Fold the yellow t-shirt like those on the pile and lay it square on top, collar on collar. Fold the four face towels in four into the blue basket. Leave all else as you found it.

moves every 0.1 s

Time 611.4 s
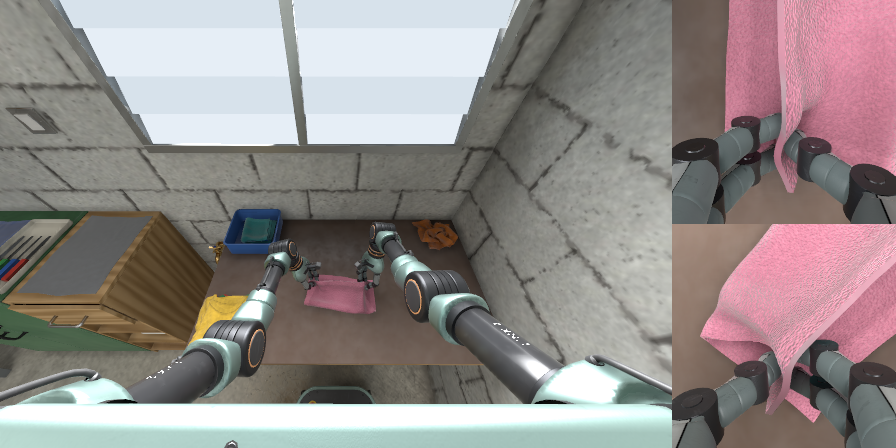C549 R529697343483592466443519580000t500492647i512507649m488507648e548604294 L478703349534594500490504401000t500506646i512495647m488495647e451619275 E500550

Rt500516492i500487494m500487494
Rt500528484i500478488m500478488
Rt500536476i500471483m500471483
hold
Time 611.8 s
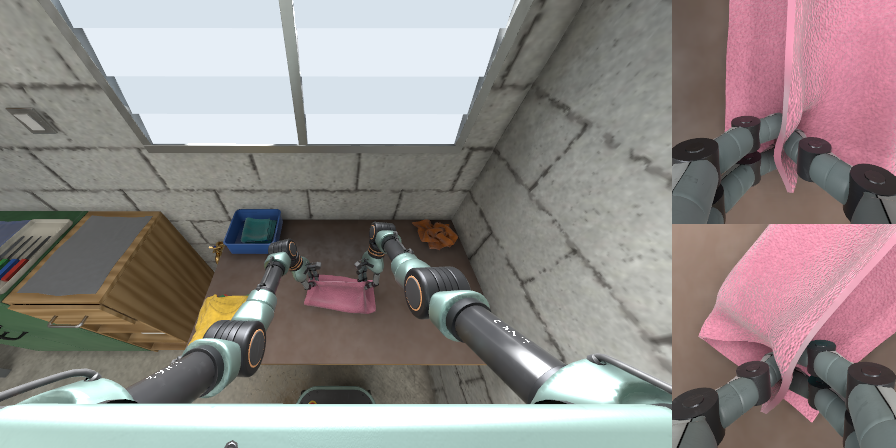C549 R528698343483592466443519580000t500494646i512505647m488506648e548603295 L478703349534594500490504401000t500506646i512495647m488495647e451619275 E500550

Ri500473484
Rt500533477
R500497497
hold
hold
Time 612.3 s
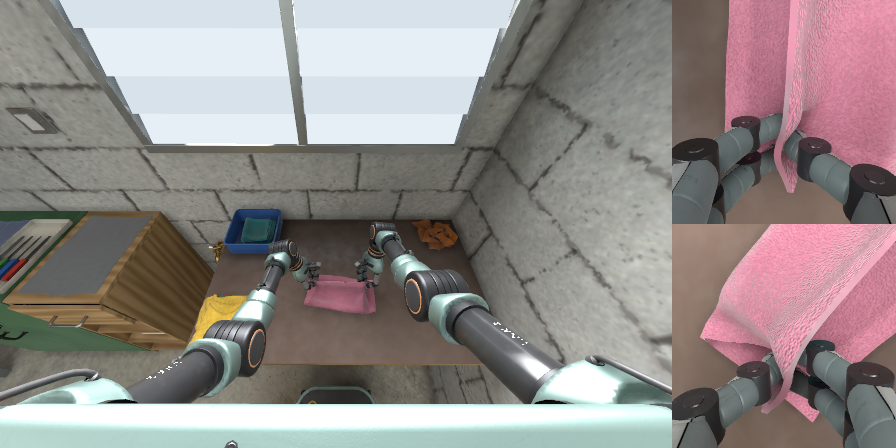C549 R528697343483592466443519580000t500494646i512505647m488506648e548604294 L478703349534594500490504401000t500506646i512495647m488495647e451619275 E500550

hold
hold
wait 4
R502500499502500499500
R504502500504500498500
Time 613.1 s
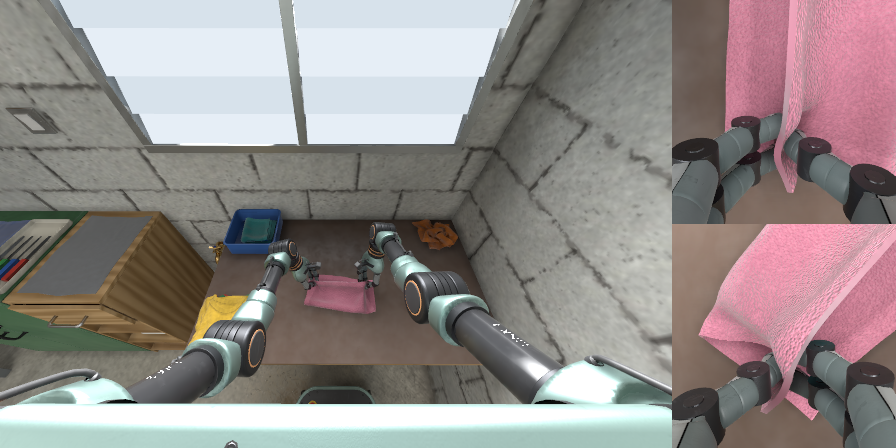C549 R529698343484593467443518580000t500494646i512505647m488506648e548604293 L478703349534594500490504401000t500506646i512495647m488495647e451619275 E500550

R505503500505500498500
R505503501505501498500
R504504501505501498500
R503506502505502499500
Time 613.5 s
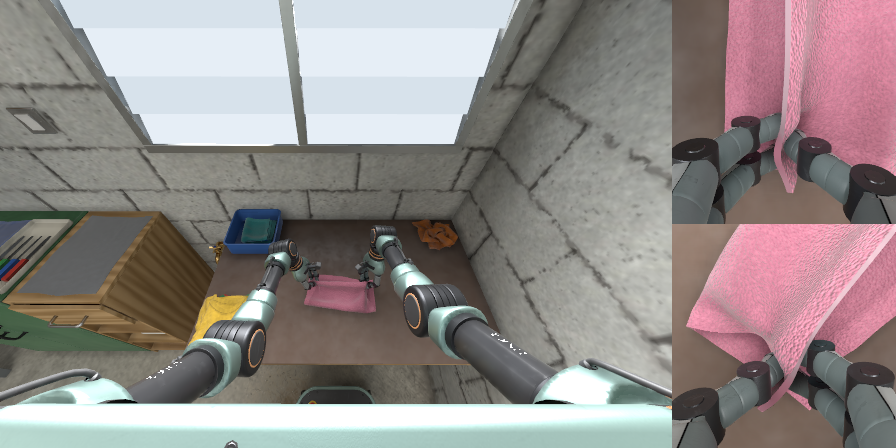C549 R530700345486596474444514582000t500494646i512505647m488506648e548609289 L478703349534594500490504401000t500506646i512495647m488495647e451619275 E500550

R502507502505503499500
R503506502504503499500
R502503500503501500500
hold
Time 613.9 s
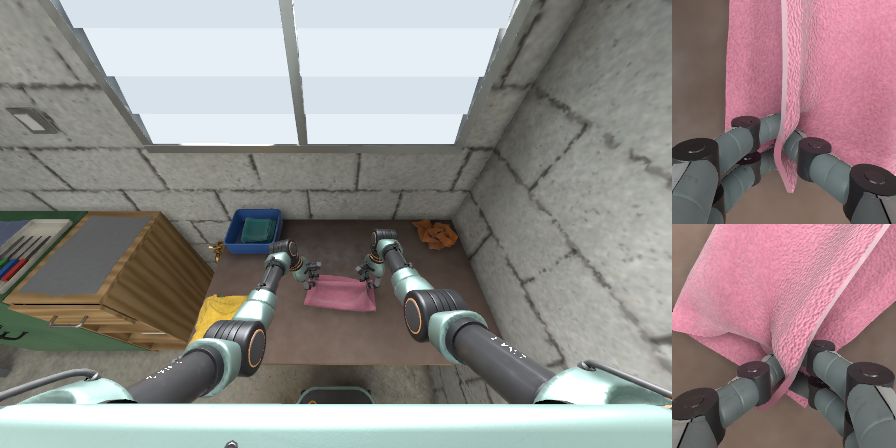C549 R531703346486597479447510584000t500494646i512505647m488506648e548611287 L478703349534594500490504401000t500506646i512495647m488495647e451619275 E500550

hold
hold
R501498497t500529480i500477486m500475485 L499499498t500470480i500522487m500523487
R502498496t500514490i500490493m500489492 L499499497t500486490i500509494m500509494
R502499495t500495498i500506499m500505498 Lt500504498i500494499m500494499
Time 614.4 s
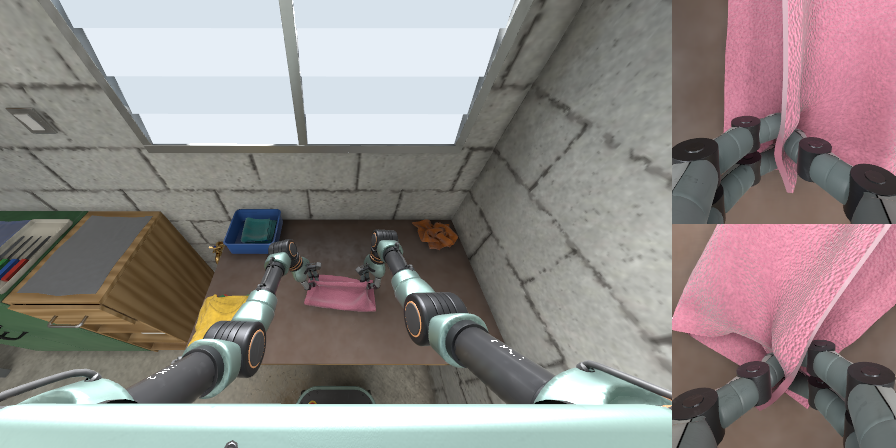C549 R531702345486597479447510584000t500494646i512505647m488506647e548612285 L478703349534594500490503401000t500507646i512495647m488495647e451620274 E500550

R503499496t500488500i500512500m500511499 L499499497t500511499i500489500m500488500
R503498495t500487500i500513500m500512500 L499499497t500513500i500488500m500487500
R502498496t500489501i500511500 L500499496t500512501i500490501m500489501
Rt500496500i500504500m500504500 Lt500504500i500496500m500496500
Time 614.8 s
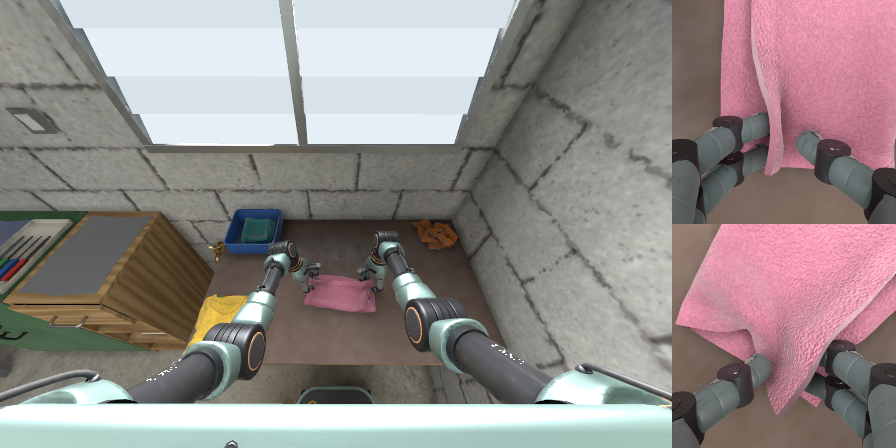C549 R532702344486597480447510584018t500482645i512517646m488517646e549614283 L478703348534594500490504401018t500518645i512483646m488483646e451620274 E500550

Rm500500501
Rt500501500i500498500m500499500 Lt500498500i500501500m500501500
hold
Rt500501500
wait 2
L500498498
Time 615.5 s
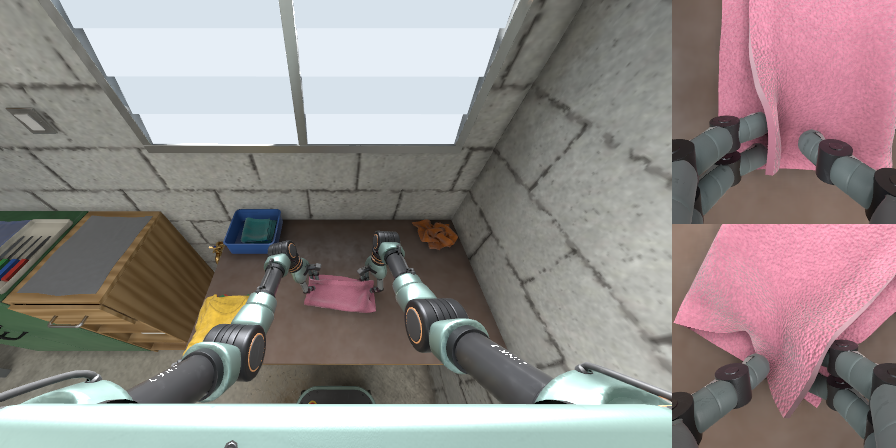C549 R532702344486597480446510584018t500482645i512517646m488517646e549614283 L478703348534594500490504401018t500518645i512483646m488483646e451620273 E500550

R500499499
hold
hold
R500499505502501500500 L501500505501500501500
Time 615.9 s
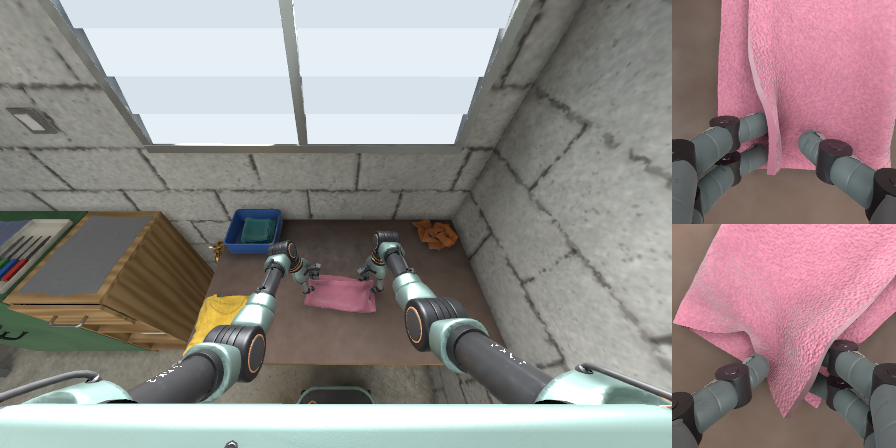C549 R532703344486597480447510584018t500482645i512517646m488517646e549613283 L478703348534594500490504401018t500518645i512483646m488483646e451620273 E500550

R499500511505501501500 L501500510503500501500
R499500514507501501500 L500500514504500502500
R500501513506501501500 L499500513503499502500
R499501513506501502500 L500500513503499501500
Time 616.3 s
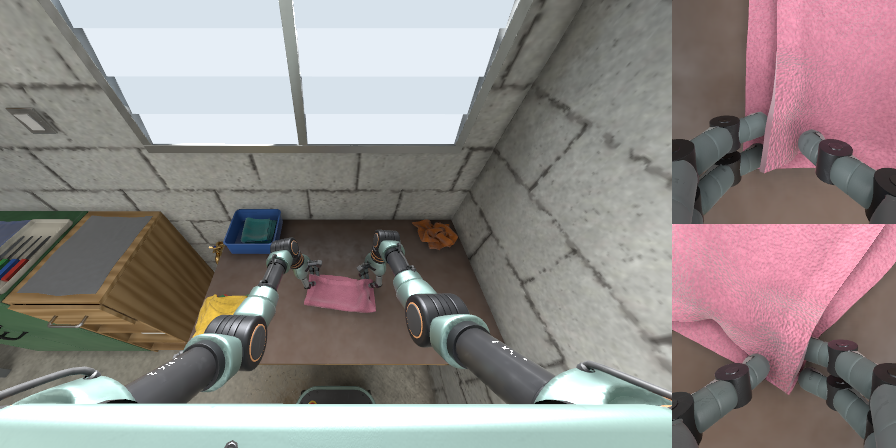C549 R532703351484598488448502585018t500482645i512517646m488517646e549612285 L478704354532595504490508401018t500518645i512483646m488483646e451618277 E500550

R500499512506500502500t500495500i500505500m500505500 L500498512503500501500t500505500i500495500m500495500
R501491508505499501500t500494500i500506500m500506500 L498491508503503501500t500506500i500494500m500494500
R504481504504498500500 L497482504503505501500m500495500
R505477501503498500500 L496478501503506501500
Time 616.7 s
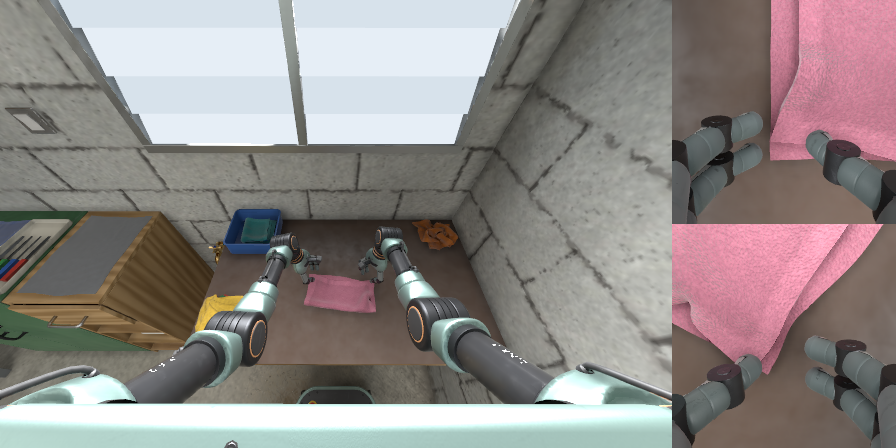C549 R533699354483598494446496584029t500476645i512522646m488522646e550613283 L477700357531595507485512402029t500524645i512478646m488478646e451617278 E500550

R505476501502498500500 L496476501502507501500
R504477502502498500500 L496477502502507500500
R504479502502498500500 L496480503502506500500
R503487501 L497487502501504500500
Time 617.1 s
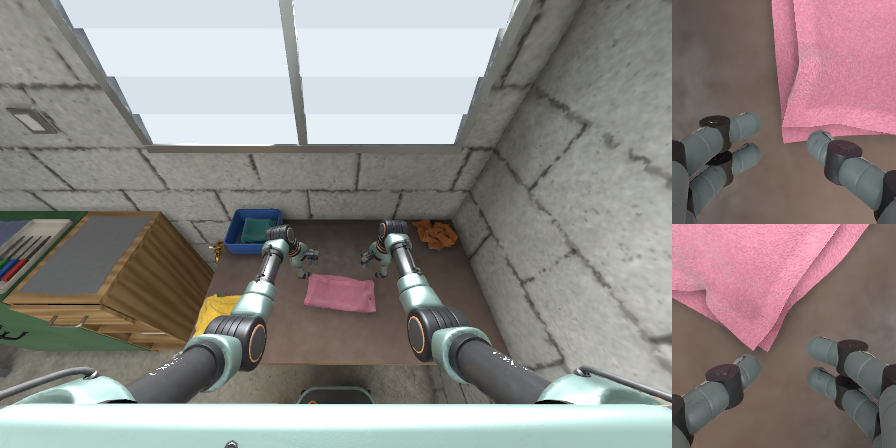C549 R535690356483598497444493583030t500476645i512523646m488523646e550616279 L476691359531595507476514404030t500524645i512477646m488477647e451618277 E500550

R501494500 L499494500
hold
hold
hold
B498493500
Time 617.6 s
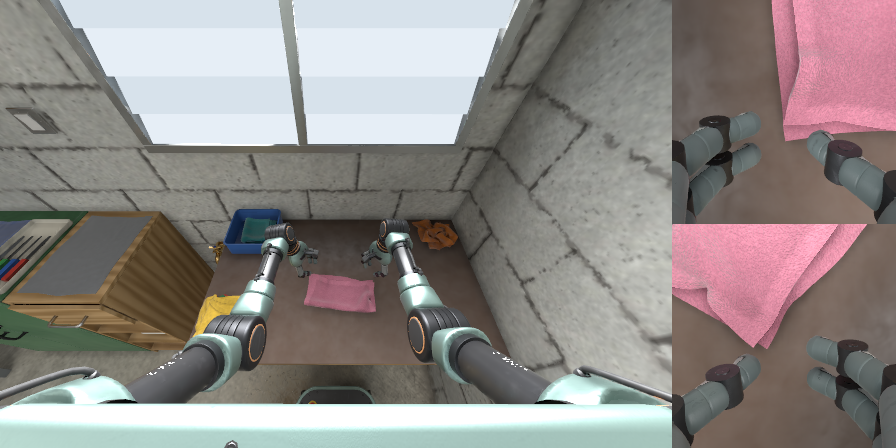C549 R535690356483598497444493583030t500476645i512523646m488523646e551616279 L476691359531595506476514404030t500524645i512477646m488477647e451618277 E500550

B497481500
B494467501
B493455501
B491444501
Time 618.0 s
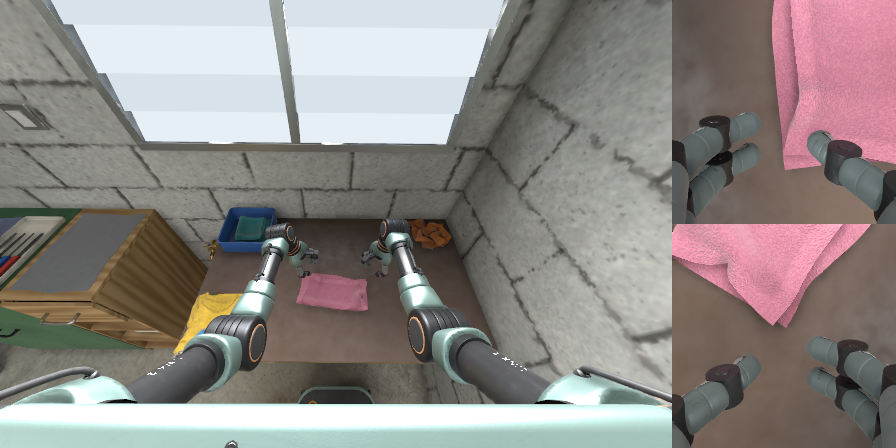C549 R536690355484599496444494583030t500476645i512523646m488523646e553616279 L477691358532595506476514404030t500524645i512477646m488477647e454618276 E500550

L505498498501500501500 B490439501
B489436501
B490436501
B491440501
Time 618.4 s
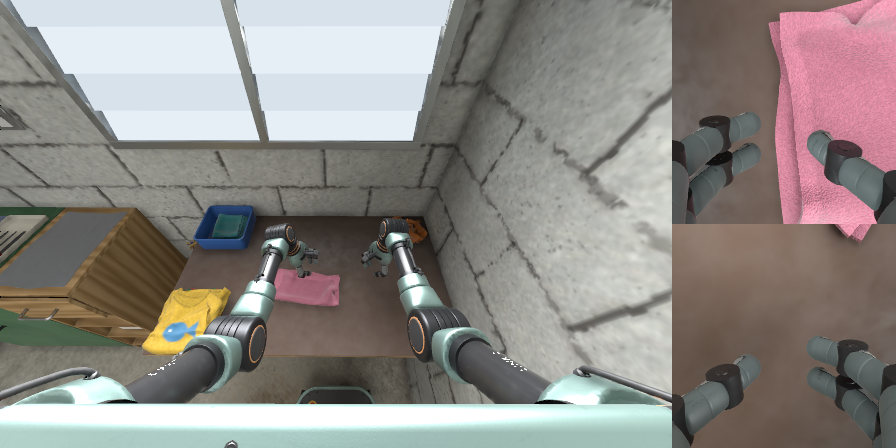C549 R534690356483598497444493583030t500476645i512523646m488523646e549616280 L475691359531595507476515404030t500524645i512477646m488477647e450618277 E500550

B492447501
R498499500 B492455500
B494467500
B497481500
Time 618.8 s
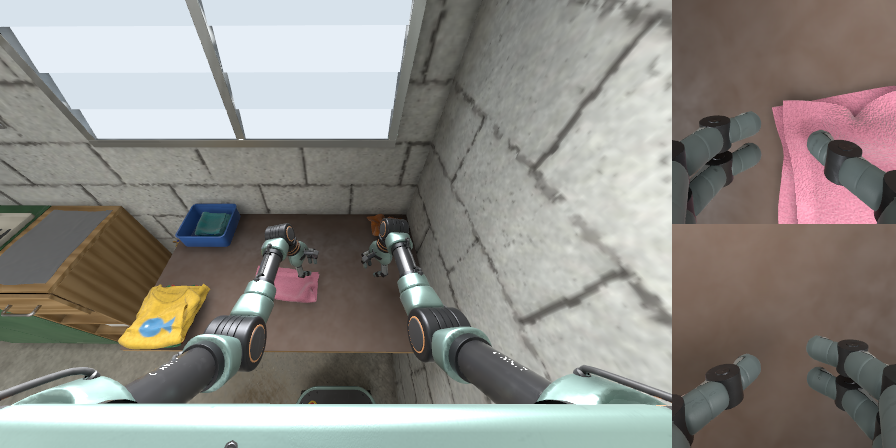C549 R534690356482598497444493583030t500476645i512523646m488523646e548616280 L474690359530595507476515404030t500524645i512477646m488477647e449618277 E500550

hold
hold
hold
hold
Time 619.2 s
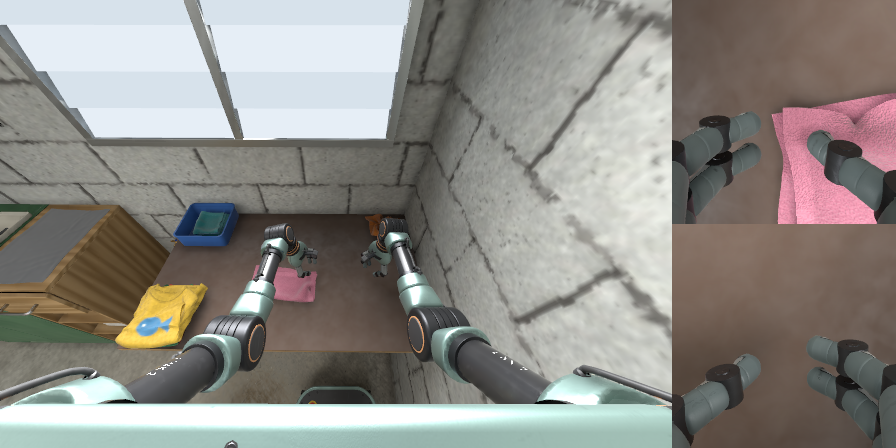C549 R535690356483599496444493583030t500476645i512523646m488523646e551616280 L475691359531595507476515404030t500524645i512477646m488477647e451618277 E500550

hold
hold
L503498498
hold
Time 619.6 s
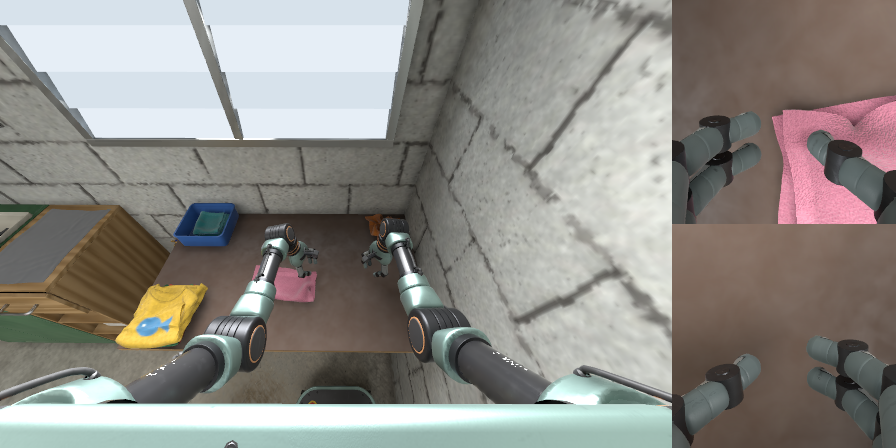C549 R534690356483598497444493583030t500476645i512523646m488523646e549616280 L475690359531595507476515404030t500524645i512477646m488477647e450618277 E500550

hold
R498490501501499500500 L487499499502508501500t500503500i500497500m500497500
R499482503501498499500 L477498498504515503500
R499477504501497499500 L472497498505519504500
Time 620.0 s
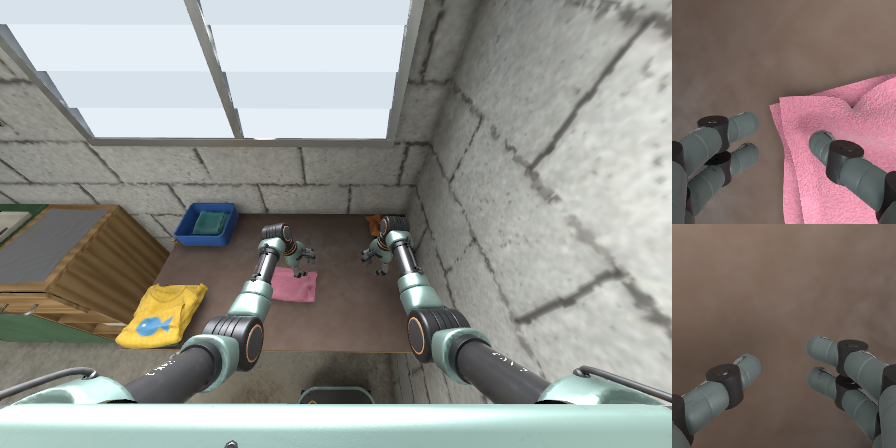C549 R535687357483599497443493582030t500476645i512523646m488523646e550616279 L471690359530595506466517408033t500526645i512475646m488476647e449619276 E500550

R499478503501497500500 L473497498504518504500i500499500
R499478504502498500500 L472496498504519504500
R499479504502498500500 L472497498504519504500
R499480503501497499500 L472498497504519504500
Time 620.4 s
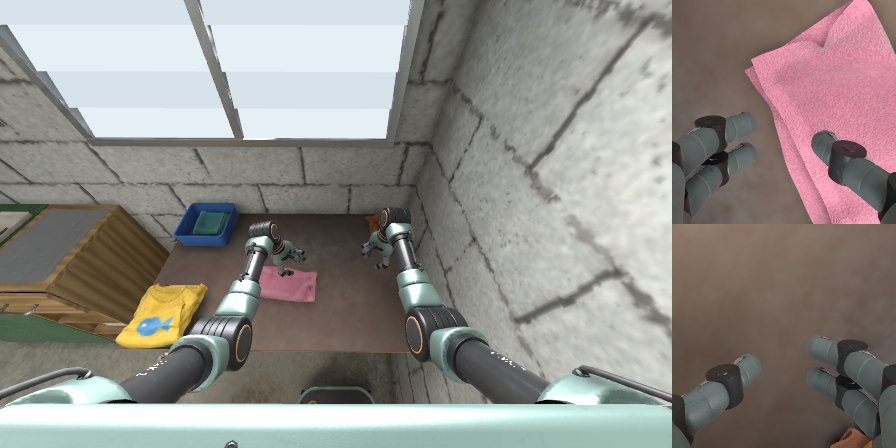C549 R534678359484599499440491580030t500476645i512523646m488523646e549616280 L460690358526597505441519421036t500527645i512474647m488474647e443619277 E500550

R500481503501497499500 L472499497504519503500
R500482503501498499500 L471499497503518503500
R500483502502498500500 L472500497503518503500
R500485502502498500500 L473500497503518503500
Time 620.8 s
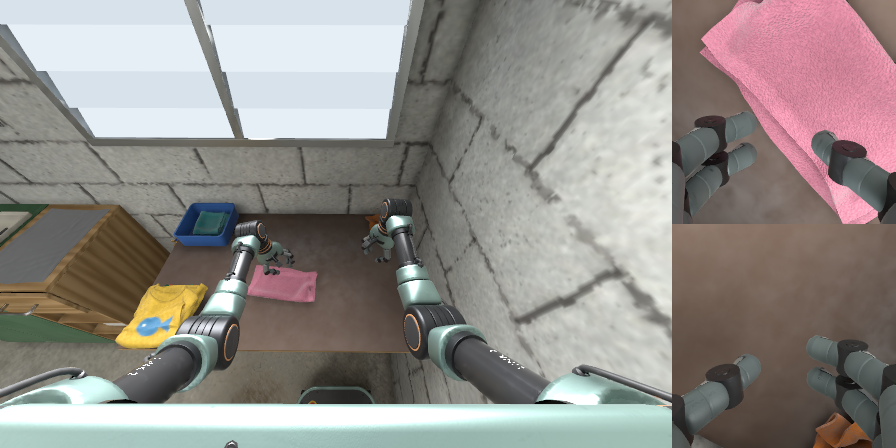C549 R534671360485599500437490577030t500476645i512523646m488523646e548615280 L448690358523597503422520441036t500527645i512474647m488474647e437619277 E500550

R500486502501498500500 L472501496503519503500
R500487502501498499500 L473501496503519503500
R500487502501498499500 L472502496503519503500
R500489501501498500500 L472503497503519503500
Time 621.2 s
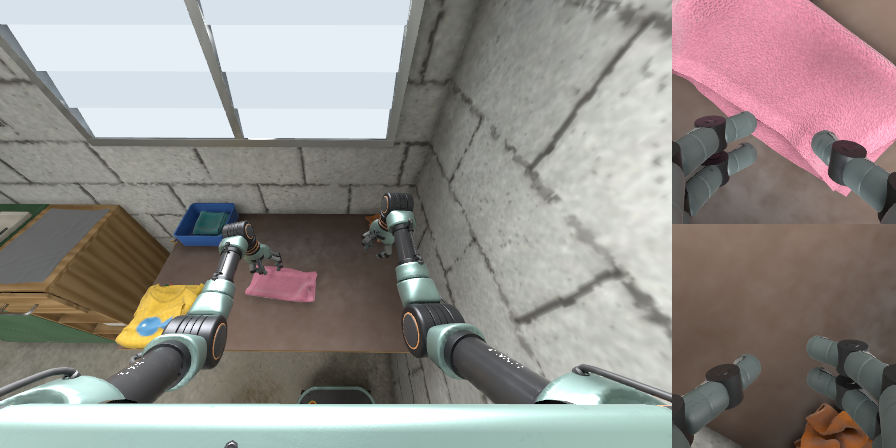C549 R534666362486599501435490575030t500476645i512523646m488523646e547615281 L436691357519598501408518465036t500527645i512474647m488474647e430618277 E500550

R500489501502497500500 L471504496502519503500
R501491501 L472504495502518503500
R500491501501498499500 L472503495502518502500
R501491500501498499500 L472504495502519502500
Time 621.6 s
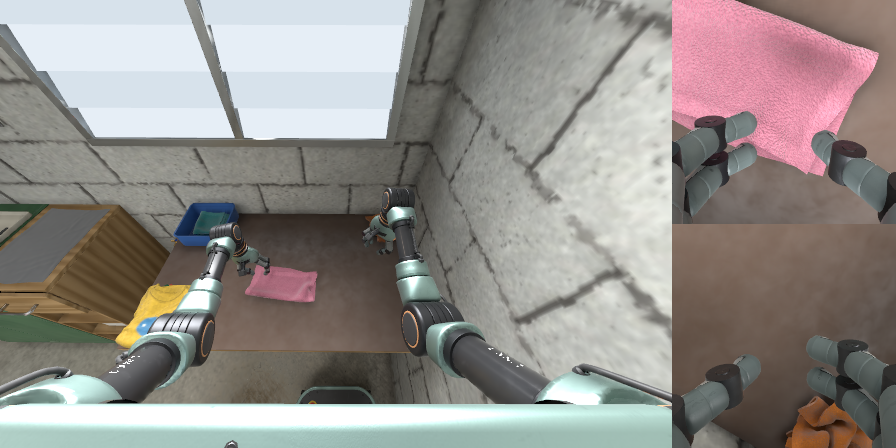C549 R534662363486599503432489573030t500476645i512523646m488523646e547614282 L424693355516599500402516491036t500527645i512474647m488474647e425616278 E500550

R500492500502498500500 L475503495502518502500
L484501496501511501500
L495499498
hold
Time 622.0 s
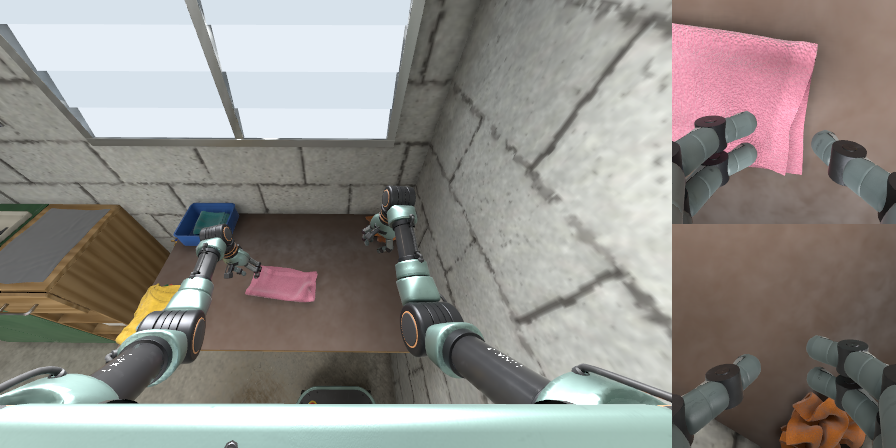C549 R534660363486599504431488571030t500476645i512523646m488523646e547614282 L417694354515599499401515508036t500527645i512474647m488474647e422615279 E500550

L501499499500500501500
hold
hold
hold
hold
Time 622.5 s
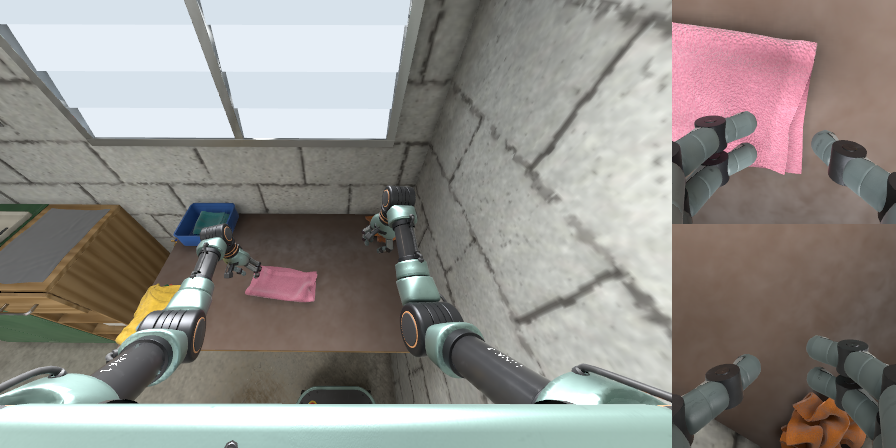C549 R534660363486599504431488571030t500476645i512523646m488523646e547614282 L417694354514599498401514508036t500527645i512474647m488474647e422615279 E500550

R502499499
L502499499
hold
hold
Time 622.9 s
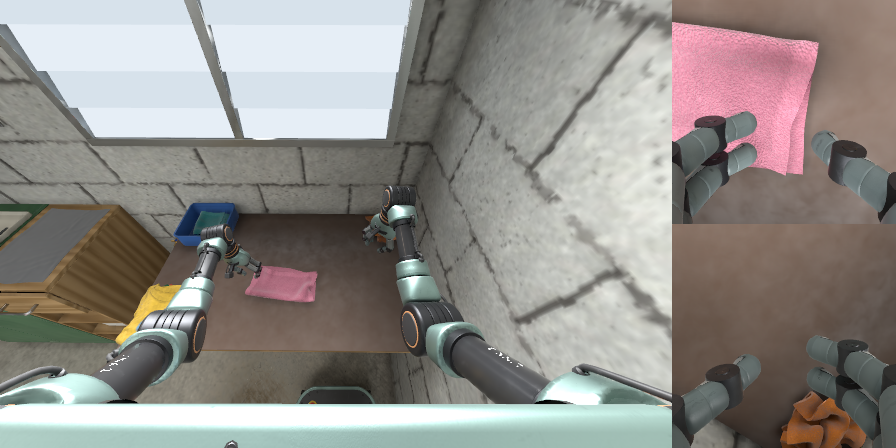C549 R535660363486599504431488571030t500476645i512523646m488523646e547614282 L417694354514599498401514508036t500527645i512474647m488474647e422615279 E500550

hold
L501509496501502500500t500501500i500499500m500499500
L503520495501504500500
L503522495
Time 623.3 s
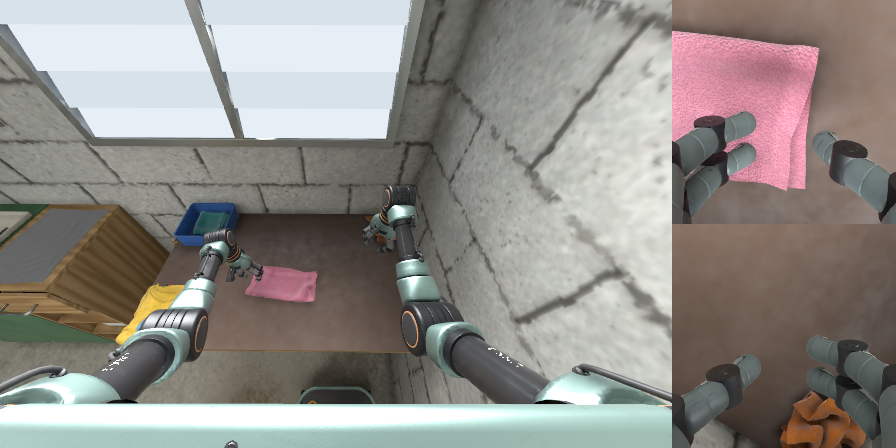C549 R535660363486599504431488571030t500476645i512523646m488523646e547614282 L418700353514599499402514511037t500528645i512474647m488474647e422615280 E500550

L502516499
L501514499
L501512499
L500507498
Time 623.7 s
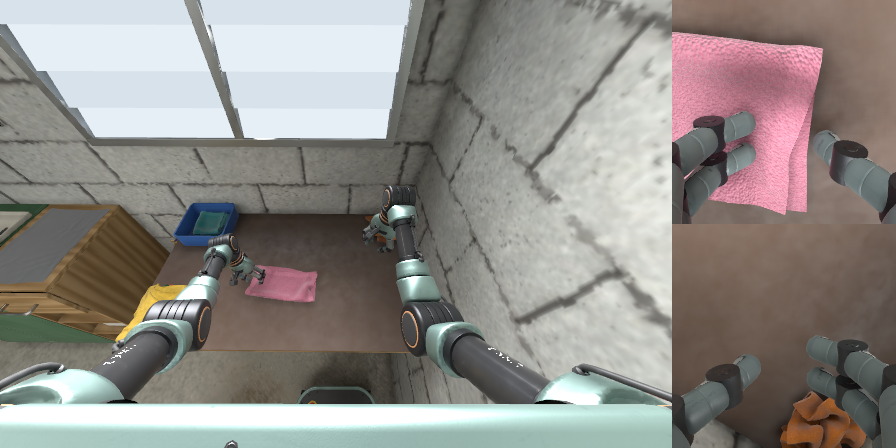C549 R535660363486599504431488571030t500476645i512523646m488523646e547614282 L418706353514599499402514511037t500528645i512473647m488474647e424613283 E500550

hold
hold
hold
hold
hold
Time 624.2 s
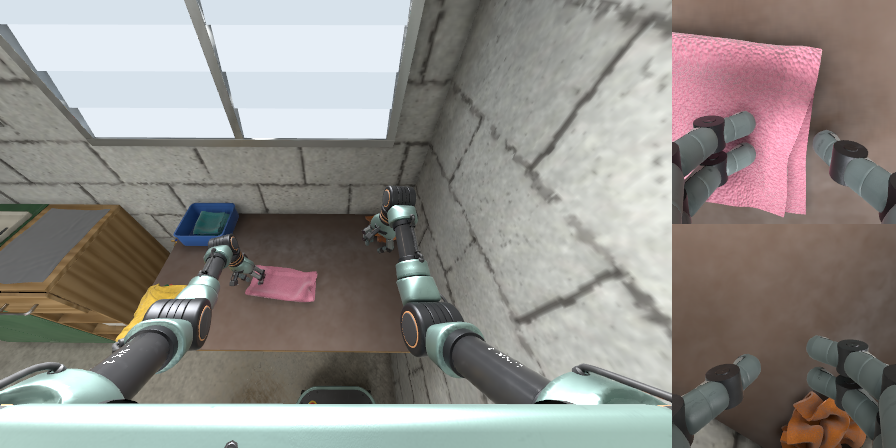C549 R535660363486599504431488571030t500476645i512523646m488523646e547614282 L418706353514599499402514511037t500528645i512473647m488474647e424612284 E500550

L501500499
L501502499
L502502499
L501502498
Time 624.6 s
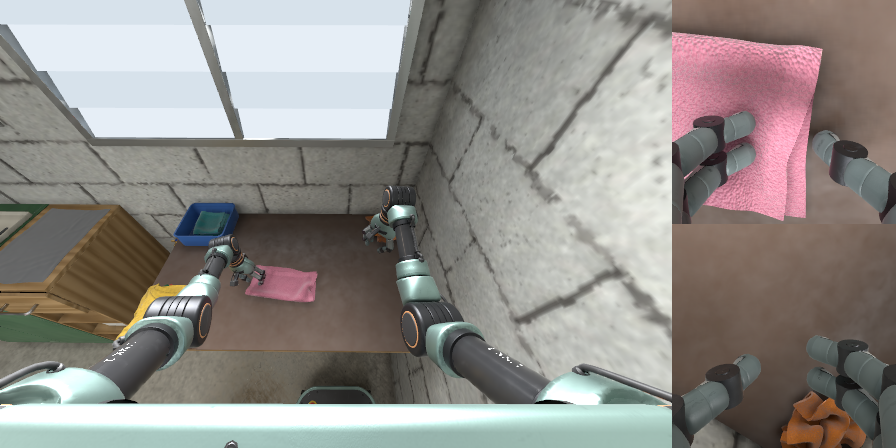C549 R534660363486599504431488571030t500476645i512523646m488523646e547614282 L418707354514599499402514511037t500528645i512473647m488474647e424612285 E500550

hold
hold
Lt500501501
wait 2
L502502498t500499500i500502500m500502500
L503502498500500498500t500495499i500505499m500505499
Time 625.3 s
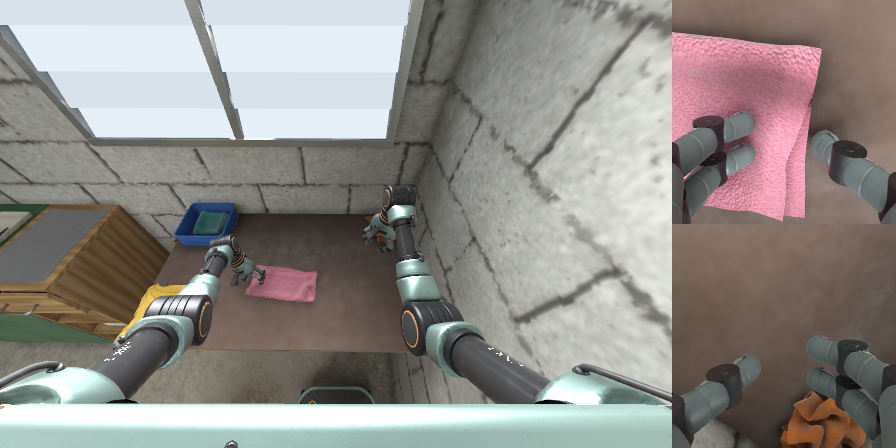C549 R534660363486599504431487571030t500476645i512523646m488523646e547614282 L418707354513599499402513511036t500527645i512473647m488474647e424612286 E500550

L504501498t500489497i500509498m500510498
L505501498t500480494i500515496m500515496
L504500498499500498500t500479492i500517495m500517495
L502499498t500479491i500519494m500519494
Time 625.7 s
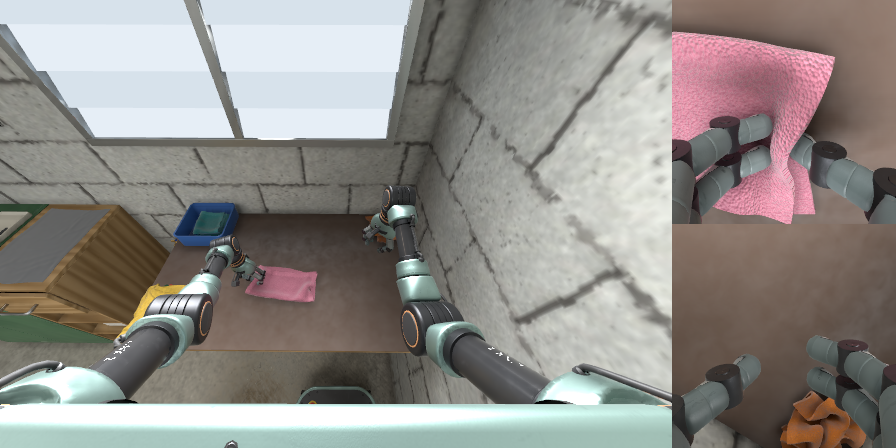C549 R535660363486599504431488571030t500476645i512523646m488523646e547614282 L419708353516599498402516511005t500509639i512487643m488487643e424611285 E500550

L501500498500500499500t500488495i500514496m500514496
L502501497t500495500i500507499m500507499
L503500497500500498500t500497501i500504500m500505500
L503501497t500500501i500502500m500502500
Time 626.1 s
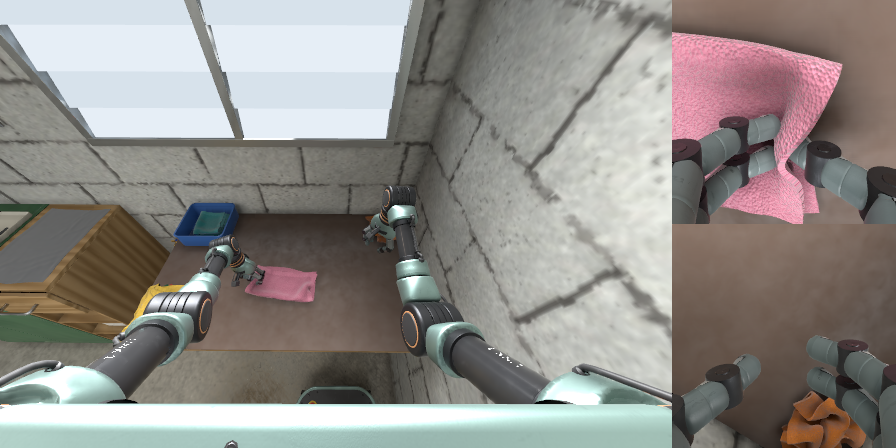C549 R535660363486599504431488571030t500476645i512523646m488523646e547614282 L420708354518598498402518511002t500508641i512490644m488490644e424610287 E500550

L504501498t500498501i500503500m500503500
L505501497500500499500t500499501i500501500m500502500
L505501497500500498500t500495499i500504499m500505499
L505501497t500493498i500505499m500505499
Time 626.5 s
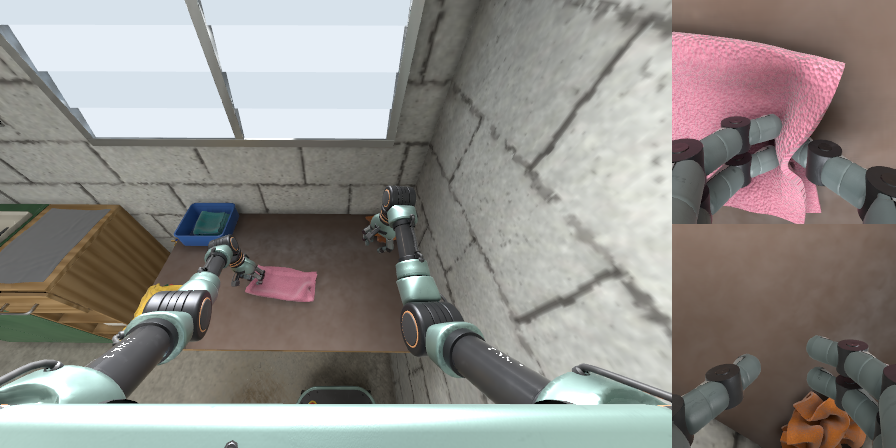C549 R534660363486599504431488571030t500476645i512523646m488523646e547614282 L420708354519598498403519511001t500509642i512491644m488491644e424610287 E500550

L506501497t500488495i500510497m500510497
L506501497500500499500t500487494m500510496
L506501497500500498500t500480489i500515493m500516492
Li500515493m500515493
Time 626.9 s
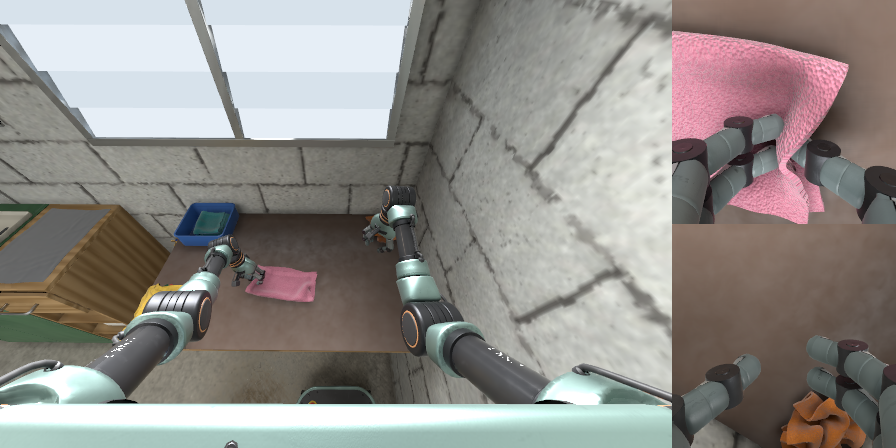C549 R535660363486599504431488571030t500476645i512523646m488523646e547614282 L421708354521598499403521511000t500509642i512492644m488492644e424610287 E500550

Lt500477487i500518491m500518491
Lt500476486m500519491
Li500519491
R501499499 Lm500519490
hold
hold
Li500519490
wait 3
L503495498
L505491497499501500500
